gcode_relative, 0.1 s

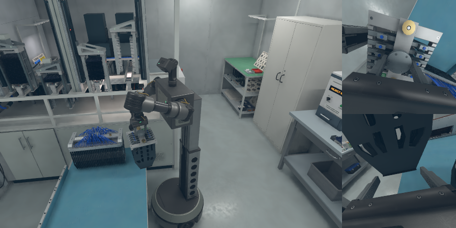R 342 -12 101, 1 98 -20, 100 -1 0, 110. L 347 101 370, 0 0 -100, 100 0 0, 62. Base. Camera 593 1317 1252, -32 -80 -51, -93 37 -1

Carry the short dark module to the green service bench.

T1 G91 G1 X0.4 Y7.3 Z-2.1
T2 G91 G1 X0.0 Y0.0 Z0.0 A0.0 B0.0 C0.0 S52.1
